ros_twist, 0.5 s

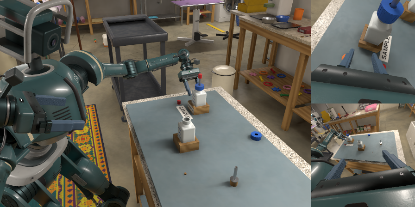R 263 -204 385, 57 71 -41, 77 -64 -5, 110. L 481 548 73, 41 -54 -74, -80 -61 1, 53. Base. Camera 601 -647 703, -23 83 -50, 97 25 -3

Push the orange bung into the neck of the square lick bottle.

right_twist: {linear: {x: 0.000, y: 0.000, z: 0.000}, angular: {x: 0.00, y: 0.00, z: 0.00}}
right_gripper: {position: 0.110}
left_twist: {linear: {x: 0.037, y: 0.071, z: -0.013}, angular: {x: 0.05, y: 0.04, z: 0.60}}
left_gripper: {position: 0.052}
cmd_vel: {linear: {x: 0.000, y: 0.000}, angular: {z: 0.000}}
